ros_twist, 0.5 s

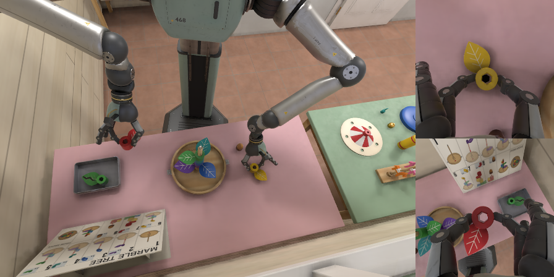R 523 -206 1096, 56 -5 -83, -7 -100 2, 32, tips 0 -29 145, 23 77 145, 0 21 146, -23 77 145. L 483 315 811, 51 18 -84, 33 -94 0, 33, tips 0 29 145, 23 -98 133, 0 -21 146, -23 -97 134. Base. Camera 798 49 1790, -41 3 -91, -7 100 7

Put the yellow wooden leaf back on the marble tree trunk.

right_twist: {linear: {x: 0.000, y: 0.000, z: 0.000}, angular: {x: 0.00, y: 0.00, z: 0.00}}
right_gripper: {position: 0.018}
right_thumb: {thumb_x: 0.000, thumb_y: 0.000, thumb_z: 0.000}
right_index: {index_x: 0.000, index_y: 0.000, index_z: 0.000}
right_middle: {middle_x: 0.000, middle_y: 0.000, middle_z: 0.000}
right_ring: {ring_x: 0.000, ring_y: 0.000, ring_z: 0.000}
left_twist: {linear: {x: 0.002, y: -0.063, z: 0.133}, angular: {x: 0.00, y: 0.00, z: 0.00}}
left_gripper: {position: 0.017}
left_thumb: {thumb_x: 0.000, thumb_y: -0.002, thumb_z: -0.001}
left_index: {index_x: 0.000, index_y: 0.013, index_z: 0.009}
left_middle: {middle_x: 0.000, middle_y: 0.003, middle_z: 0.001}
left_ring: {ring_x: 0.000, ring_y: 0.021, ring_z: 0.013}
cmd_vel: {linear: {x: 0.000, y: 0.000}, angular: {z: 0.000}}
